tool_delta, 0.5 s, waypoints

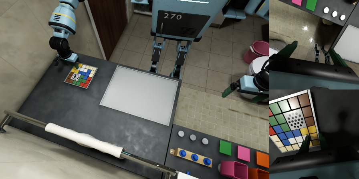R -424 773 559, -1 100 0, -95 -1 31, 31. L 423 551 231, 0 100 0, -98 0 21, 110. Base. Camera 803, -2 90 44, 100 2 0

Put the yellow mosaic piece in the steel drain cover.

R503465462500500500525 L500500500 B500500500
